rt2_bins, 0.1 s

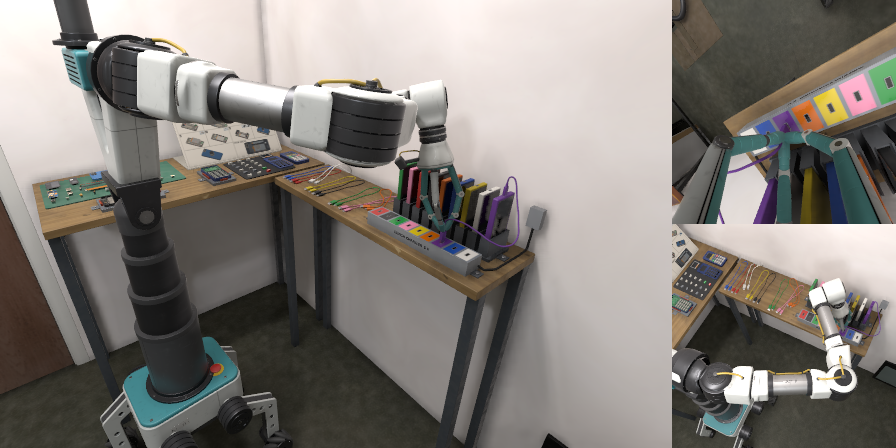R 539 -492 930, 1 -27 -96, 89 44 -11, 0, tips 0 -3 199, 2 4 200, -5 3 199. Base. Camera -181 -922 1358, 58 66 -47, 75 -66 0

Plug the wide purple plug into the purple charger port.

0 128 128 127 128 128 128 203 128 128 128 128 128 128 128 128 128 128 128 128
